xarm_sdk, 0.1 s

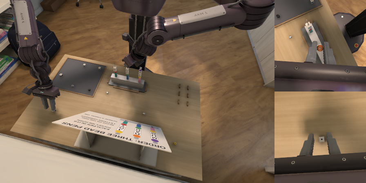R 621 -340 117, 50 2 -87, 4 -100 0, 28. L 336 14 260, -25 -44 -86, -87 50 0, 14. Base. Camera 799 142 786, -50 -7 -86, -22 97 5
right.set_servo_cartesian([621.3, -340.4, 116.7, -179.9, -30.0, 2.2])
right.set_gripper_position(220)
left.set_servo_cartesian([336.2, 14.3, 260.3, -179.8, -30.2, -120.2])
left.set_gripper_position(105)
base.move(0.0, 0.0, 0.0)

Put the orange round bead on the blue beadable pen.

right.set_servo_cartesian([621.4, -340.4, 116.7, -179.9, -30.0, 2.2])
left.set_servo_cartesian([336.1, 12.4, 256.7, -179.8, -30.2, -120.2])
left.set_gripper_position(0)
base.move(0.0, -0.2, 0.0)
